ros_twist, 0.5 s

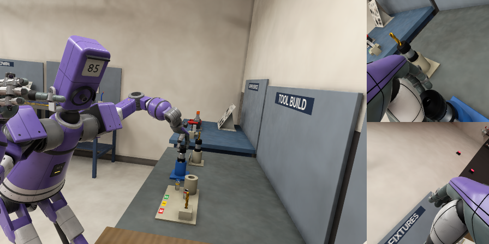R 458 -336 495, 92 39 10, 35 -89 28, 96, tips 15 -12 123, 21 106 124, 4 106 125, -13 107 122. L 363 528 166, 0 0 -100, -9 -100 0, 56, tips 15 -11 124, 24 -82 125, 6 -82 125, -10 -40 66. Base. Camera 915 -634 550, -43 89 -18, 89 45 10

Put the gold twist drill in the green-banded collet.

right_twist: {linear: {x: 0.000, y: 0.000, z: 0.000}, angular: {x: 0.00, y: 0.00, z: 0.00}}
right_gripper: {position: 0.096}
right_thumb: {thumb_x: 0.000, thumb_y: 0.000, thumb_z: 0.000}
right_index: {index_x: 0.000, index_y: 0.000, index_z: 0.000}
right_middle: {middle_x: 0.000, middle_y: 0.000, middle_z: 0.000}
right_ring: {ring_x: 0.000, ring_y: 0.000, ring_z: 0.000}
left_twist: {linear: {x: 0.043, y: -0.054, z: 0.078}, angular: {x: 0.09, y: -0.09, z: -0.10}}
left_gripper: {position: 0.039}
left_thumb: {thumb_x: 0.000, thumb_y: -0.023, thumb_z: 0.000}
left_index: {index_x: 0.000, index_y: 0.020, index_z: 0.000}
left_middle: {middle_x: 0.000, middle_y: 0.021, middle_z: 0.000}
left_ring: {ring_x: 0.000, ring_y: 0.000, ring_z: 0.002}
cmd_vel: {linear: {x: 0.000, y: 0.000}, angular: {z: 0.000}}
